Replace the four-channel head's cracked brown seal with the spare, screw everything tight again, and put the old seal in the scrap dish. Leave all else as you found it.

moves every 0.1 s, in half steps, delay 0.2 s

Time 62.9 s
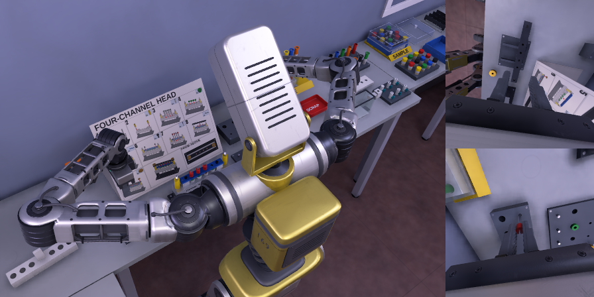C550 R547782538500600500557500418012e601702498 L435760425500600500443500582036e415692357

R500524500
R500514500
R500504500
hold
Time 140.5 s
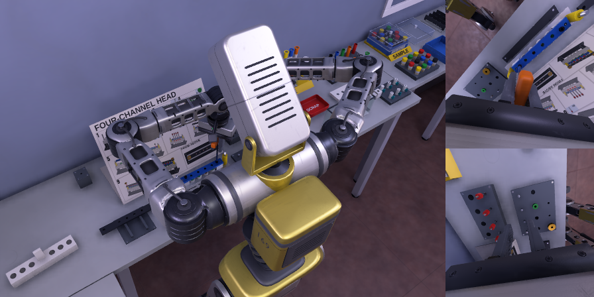C550 R547764510500600500557500418027e616695492 L505757465500600500412500548015e444703426

L498500503500618500500e498494499
L499500502500616500500
L501500503500616500500
L501500503500616500500
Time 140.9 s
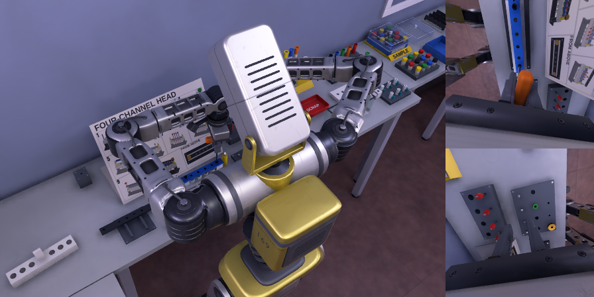C550 R547764510500600500557500418027e616695492 L504757465500600500493500600015e444702426

L501500503501616498500
L501500503501616498500e498494499
L502500501500616500500
L503498502500618500500
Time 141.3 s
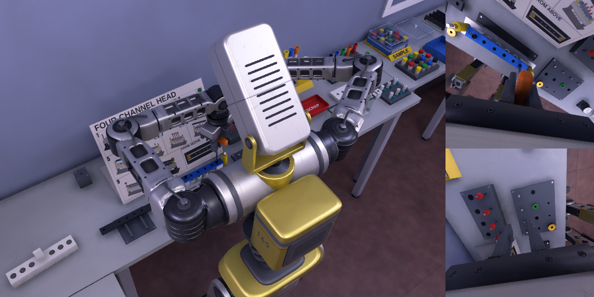C550 R547764510500600500557500418027e616695492 L505757466500600500573500569015e445702426

L503500502500618500500
L502500501500608500500
L501506498500566500500
L500512500500524500500
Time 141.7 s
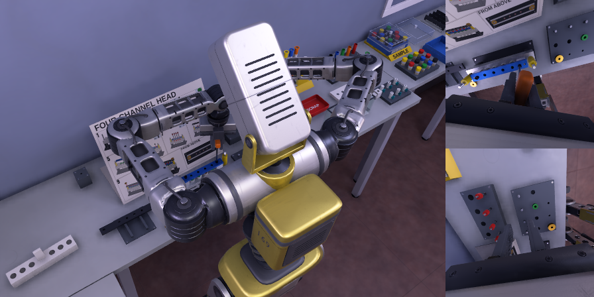C550 R547764510500600500557500418027e615694492 L505757466500600500600500498015e445701426

L500510500
hold
hold
L497502501500450500500
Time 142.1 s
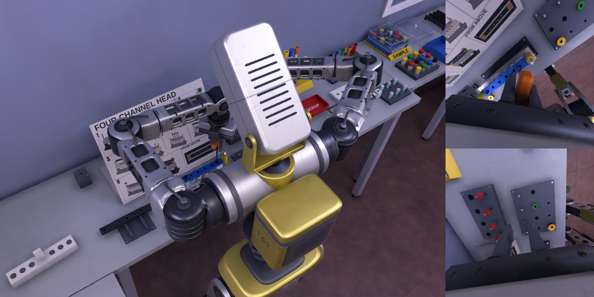C550 R547764510500600500557500418027e615694492 L505759466500600500595500468015e445702426

L497502501500400500500
L496502499500384500500
L497502498502384501500
L497502498499382502500e498500499
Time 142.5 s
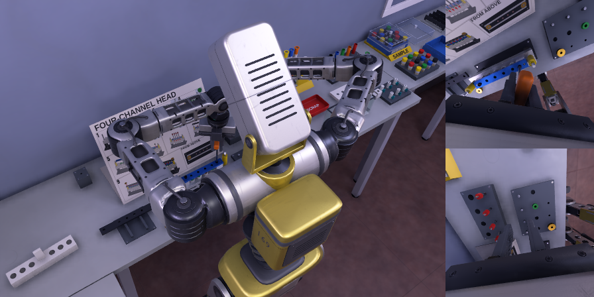C550 R547764510500600500557500418027e615694492 L505759466500600500600500504015e445703426

L498502499499382502500
L499502497499384502500
L499502497500384500500
L499502497500384500500
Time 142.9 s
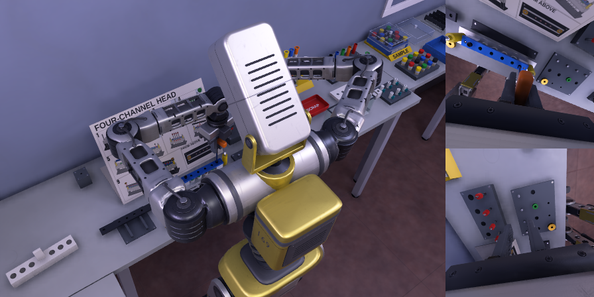C550 R547764510500600500557500418027e615695492 L505759466500600500560500580015e445704425

L499502497500384500500
L501502498500384500500e500502500
L501502498500384500500
L501502498500384500500
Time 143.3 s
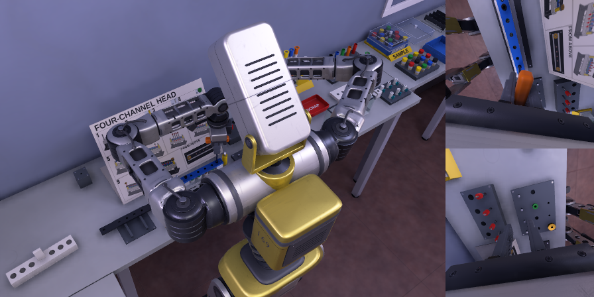C550 R547764510500600500557500418027e616695492 L505759465500600500465500594015e444706425

L503502499500382500500
L503502499500382500500
L503502499500384500500
L502502501500384500500e504510501
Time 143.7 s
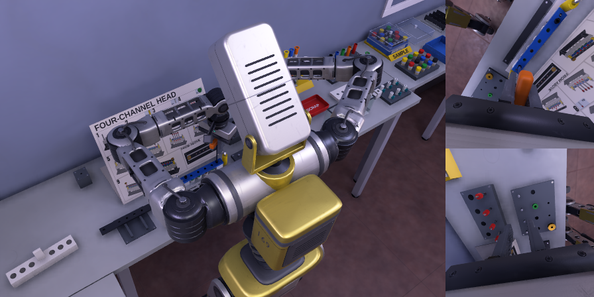C550 R547764510500600500557500418027e616695492 L505759465500600500409500542015e445708425

L502502501498384499500
L502502501500384500500
L503502502500384500500
L501502503500384500500e504510501
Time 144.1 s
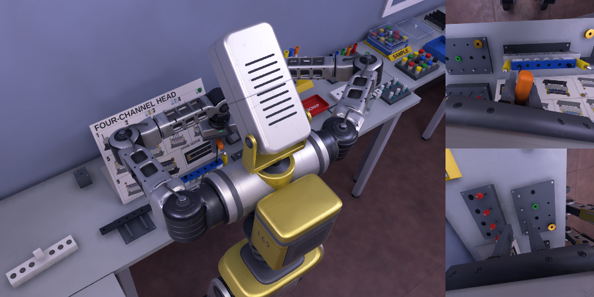C550 R547764510500600500557500418027e615694492 L506759465500600500415500447015e446711425

L501502503500384500500
L501502503500384500500
L501500503500392500500
L499494502500432500500
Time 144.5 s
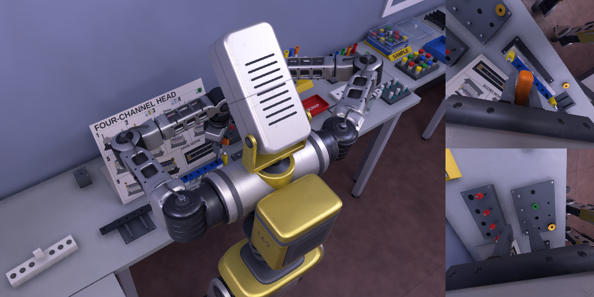C550 R547764510500600500557500418027e615694492 L506759465500600500476500403015e447713425

L500488500500484500500
L500488500500546500500e496484502
L501496498500594500500e495476504
L501500498500612500500
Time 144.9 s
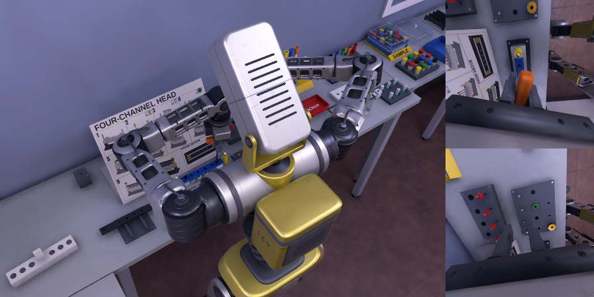C550 R547764510500600500557500418027e615694492 L506757466500600500526500403015e447715425

L499500497500616500500
L499498497500616500500
L498498496500616500500
L497500498500616500500
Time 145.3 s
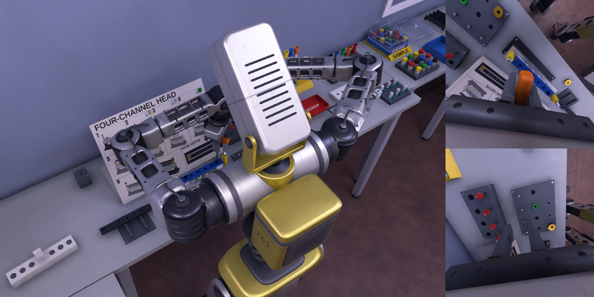C550 R547764510500600500557500418027e615695492 L506757465500600500450500414015e446711426

L498502499500616500500
L498500499500616500500e496484499
L497498501500616500500
L497500501500616500500
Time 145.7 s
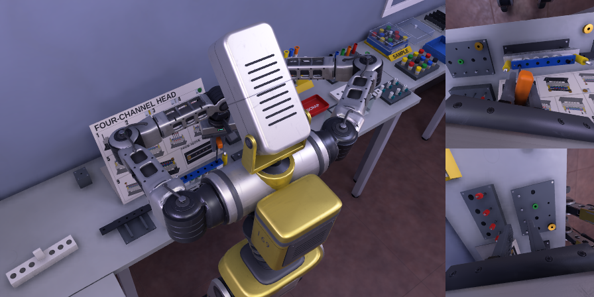C550 R547764510500600500557500418027e616695492 L505757465500600500401500484015e446710425

L497500501500616500500
L497500501500616500500
L497500501500616500500
L498500503500618500500e501484503
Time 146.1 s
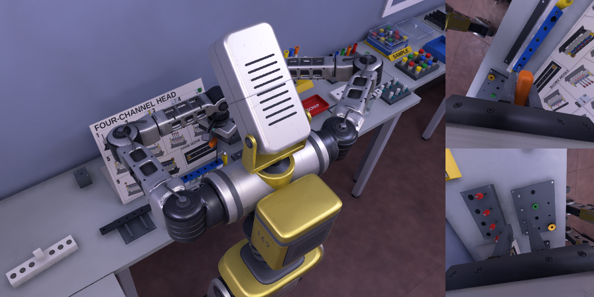C550 R547764510500600500557500418027e615694492 L505757465500600500425500566015e445707425

L499500504500618500500
L501498503500616500500
L501498503500616500500
L501500503502616501500
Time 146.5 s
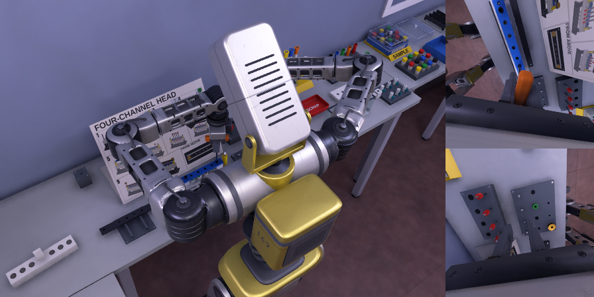C550 R547764510500600500557500418027e615695492 L504757466500600500515500599015e445704425

L502500501502616501500
L502500501500616500500
L503500502498616499500e500492500
L503500502500616500500
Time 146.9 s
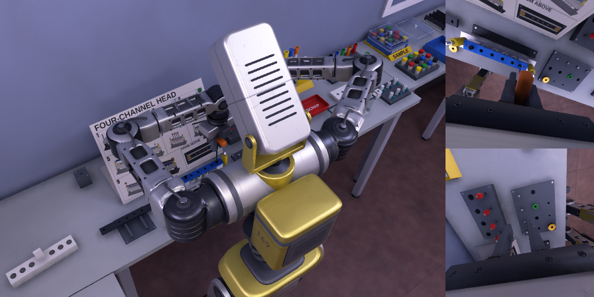C550 R547764510500600500557500418027e615695492 L505757466500600500580500560015e445704426

L502502501500610500500
L500508500500568500500
L500512500500524500500
hold
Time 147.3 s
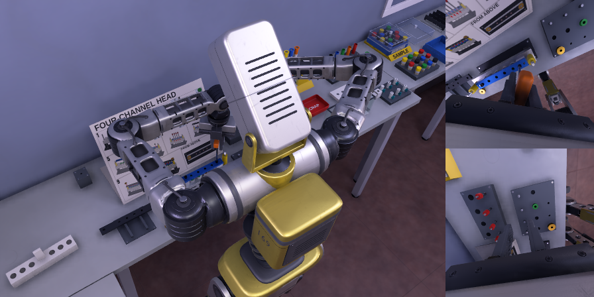C550 R547764510500600500557500418027e615694492 L505757466500600500598500479015e445703426

hold
hold
L497502501500452500500
L497502501500404500500e497502498
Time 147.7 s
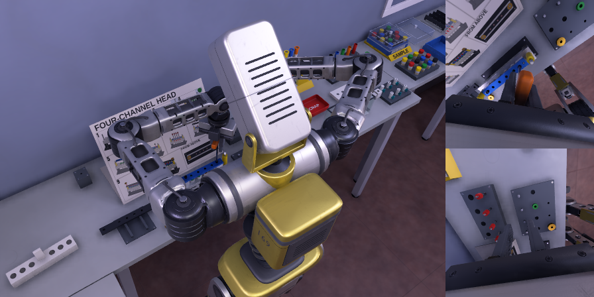C550 R547764510500600500557500418027e615694492 L505758466500600500595500468015e445703426

L496502499500388500500
L497502498500386500500
L497502498499386502500
L498502499499386502500e498504499
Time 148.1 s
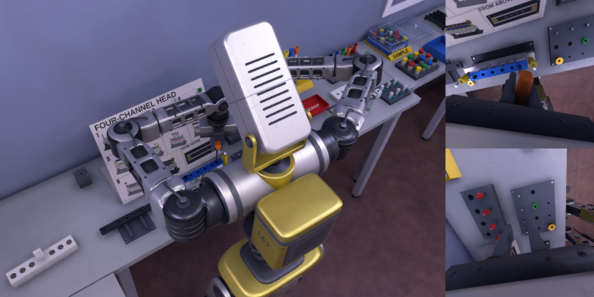C550 R547764510500600500557500418027e615694492 L505758466501600500594499534015e445705425

L499502497499386502500
L499502497500386500500
L499502497500388500500
L499502497500388500500
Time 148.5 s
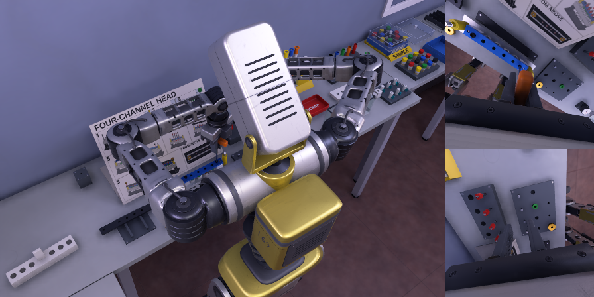C550 R547764510500600500557500418027e615695492 L505758466500600500545500589015e445705425

L501502498499388502500e502502501
L501502498499386502500
L501502498500386500500
L501502498500388500500
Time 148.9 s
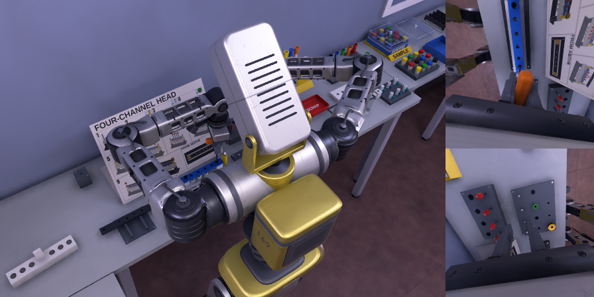C550 R547764510500600500557500418027e616694492 L505758465500600500462500592015e445707425

L503502499500388500500
L503502499500386500500
L503502499500386500500e504510501
L502502501500388500500
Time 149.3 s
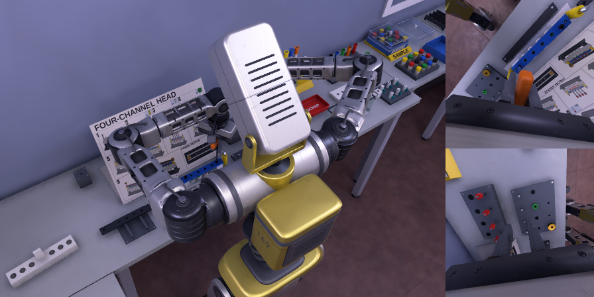C550 R547764510500600500557500418027e616695492 L505758465500600500405500532015e445710425

L502502501500388500500
L502502501500388500500
L501502503500388500500e504510501
L501502503500386500500
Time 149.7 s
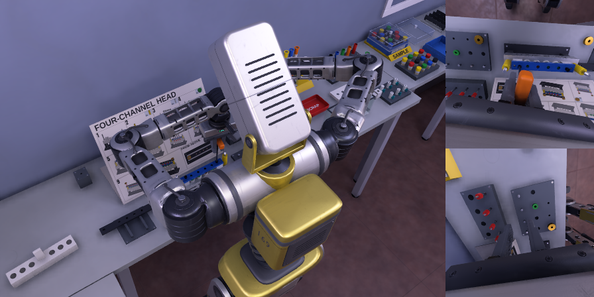C550 R547764510500600500557500418027e615694492 L506758465500600500414500449015e446712425

L501502503500386500500
L501502503500394500500
L501502503500434500500
hold
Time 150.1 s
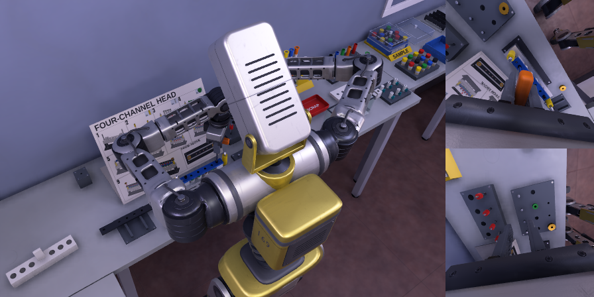C550 R547764510500600500557500418027e615694492 L506758465500600500483500401015e447715425

hold
hold
L500492500
L500482500
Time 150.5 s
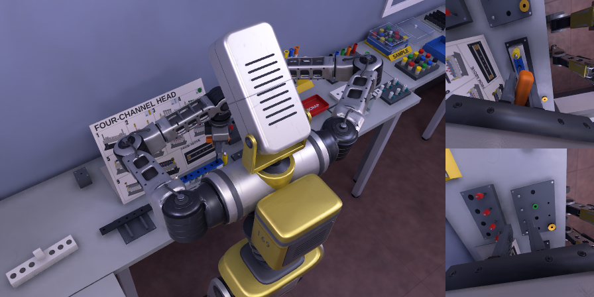C550 R547764510500600500557500418027e615694492 L506758466500600500512500401015e448717425

L500474500e495476504
L498470499500502500500e492466504
L491460496500508500500e486458500
L478456490500520500500e474444492
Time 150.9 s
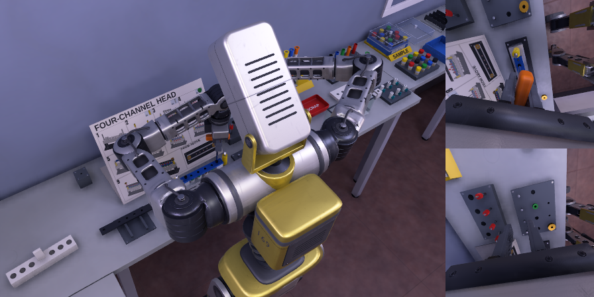C550 R547764510500600500557500418027e615694492 L506754466500600500512500401015e447712426

L457468478500540500500e454452471
L435486468498560499500e444474455
L419496460498572499500
L412498455500578500500
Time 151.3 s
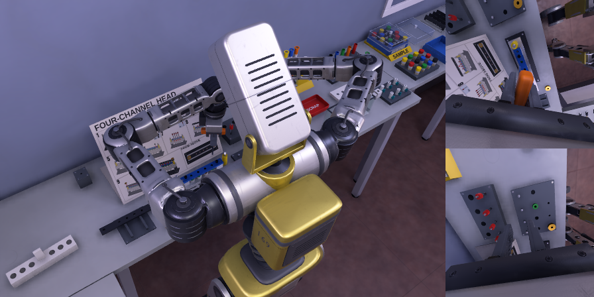C550 R547764510500600500557500418027e615694492 L501747463500600500495500400015e442704423

L410498454500582500500
L409502456499582502500
L409502456499582502500
L409500456499584502500
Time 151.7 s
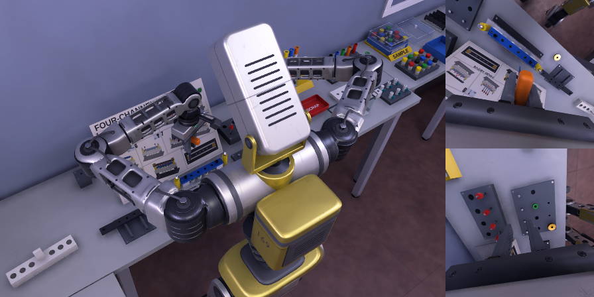C550 R547764510500600500557500418027e616695492 L481746454501600500441501419015e427704408

L410500454498584499500
L410500454498582499500
L409500456499582502500e480490414
L409500456501584503500e486488413
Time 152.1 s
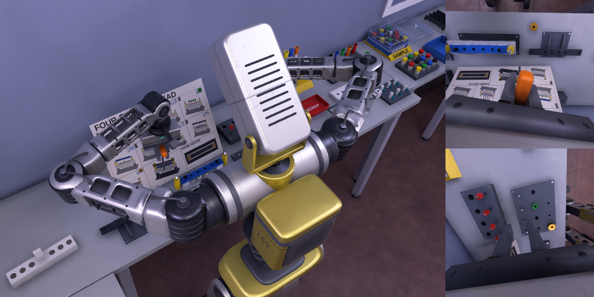C550 R547764510500600500557500418027e616695492 L461747445501600500405501470015e418704388

L411498457500584500500e493492421
L409500460500582500500e498492428
L405504470499578502500
L402504485499572502500
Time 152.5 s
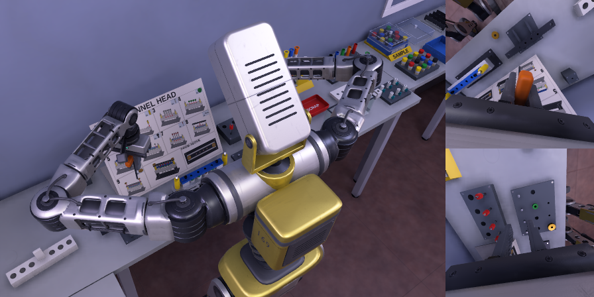C550 R547764510500600500557500418027e615694492 L441746435501600500405501531015e414702369

L401506508500558500500
L402512531502542501500
L410514555501526503500
L420516572501512503500
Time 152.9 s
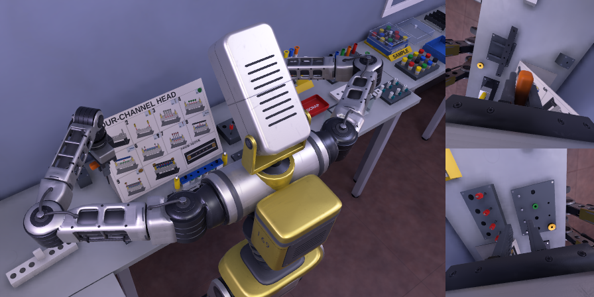C550 R547764510500600500557500418027e616695492 L419748432501600499433501574015e414702361

L425516580
L428516579502502501500
L435522575
L443530567
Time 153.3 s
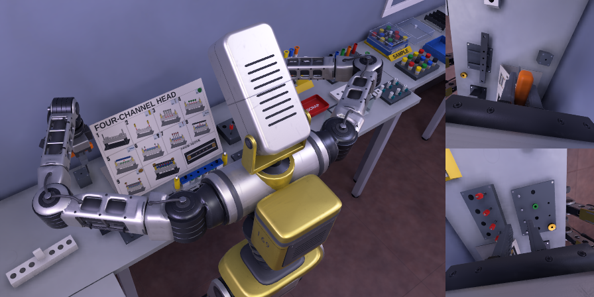C550 R547764510500600500557500418027e616695492 L401751446500600499443501582015e415703376

L459546550
L477562530501500503500
L490568515
L498562506
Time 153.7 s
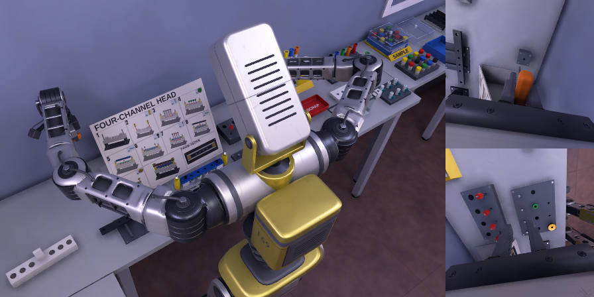C550 R547764510500600500557500418027e616695492 L388758460501600500443501582015e420705395

L502548504
L502534501
L502518501
hold
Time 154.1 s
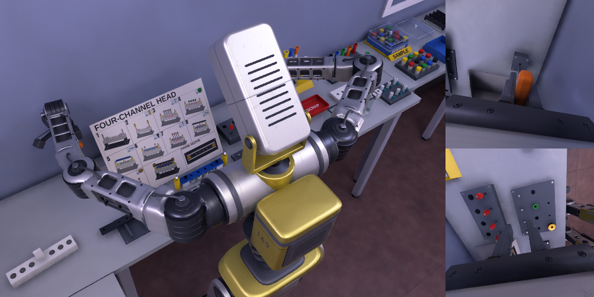C550 R547764510500600500557500418027e616695492 L387771461500600500443500582015e423711399

hold
L500498500
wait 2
L500508500
L500516500
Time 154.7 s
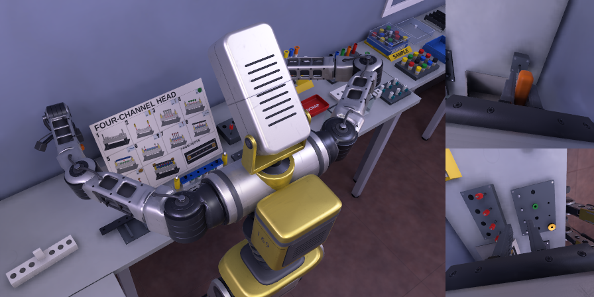C550 R547764510500600500557500418027e616695492 L387774461500600500443500582015e423712399

L502518501
L500514500
hold
L500502500
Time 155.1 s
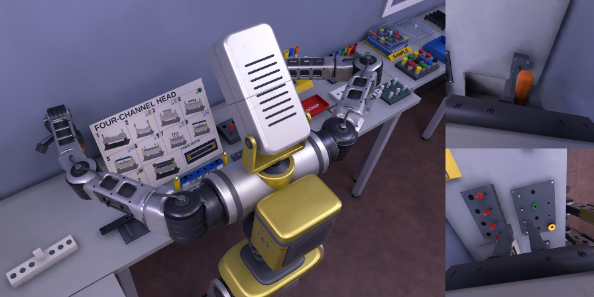C550 R547764510500600500557500418027e616695492 L387776462499600500443500582015e424713400

hold
hold
L500510500
L501520498
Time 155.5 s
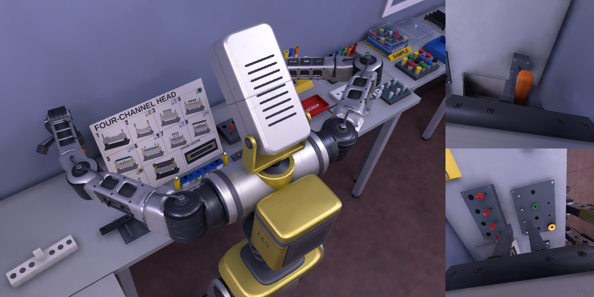C550 R547764510500600500557500418027e616695492 L387777462500600500443500582015e424713400

L501536498
L499546497
L500540500
L500526500
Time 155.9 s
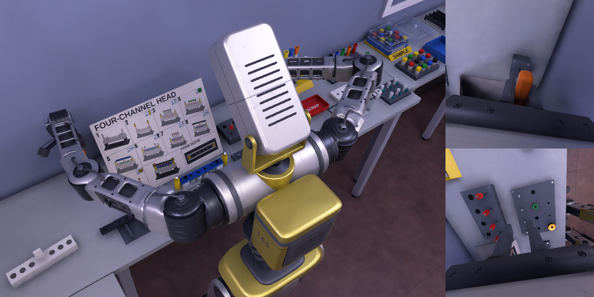C550 R547764510500600500557500418027e616695492 L387783461499600500443499582015e426717402

L501512498
L501504498
hold
hold
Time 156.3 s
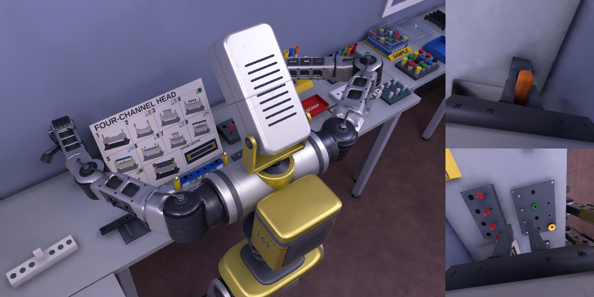C550 R547764510500600500557500418027e616695492 L387788462499600500443500582015e427718403

L501502498498500499517
hold
hold
hold
L499492502
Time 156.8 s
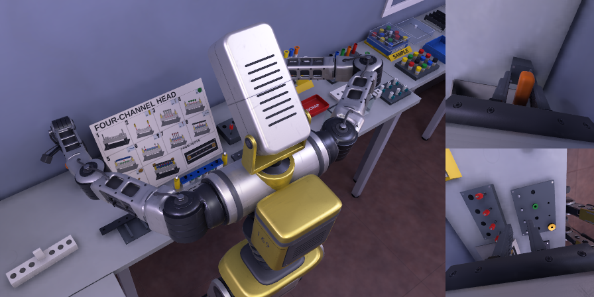C550 R547764510500600500557500418027e616695492 L387788461500600499443500582032e427718403

L499482502
L500464500
L500442500e483470479
L501422498e480460477
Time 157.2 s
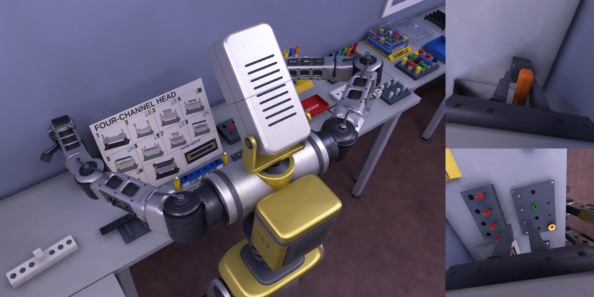C550 R547764510500600500557500418027e616695492 L387786462500600499443500582032e427717403

L505408496
L514412486501500498500
L527430470
L544454453
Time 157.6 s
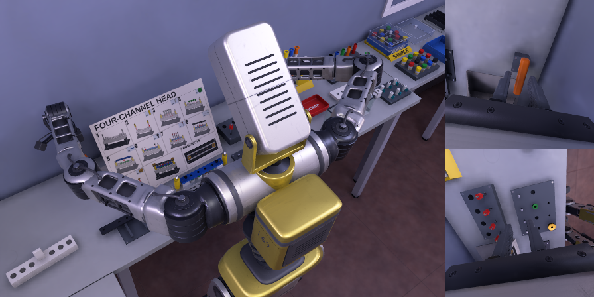C550 R547764510500600500557500418027e615694492 L388768461500600500443500582032e421708395

L562478436
L572494425e481498400
L575500425
L580504431
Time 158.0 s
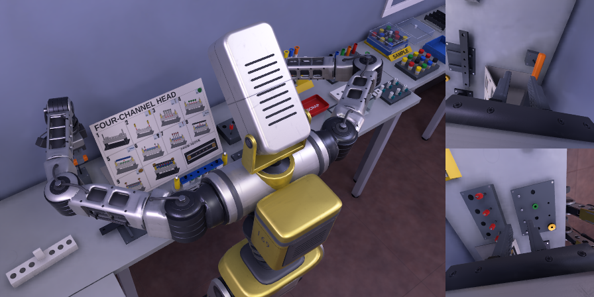C550 R547764510500600500557500418027e615694492 L397759451499600500443499582032e416707381

L588504441
L595504456
L602504474
L604504496
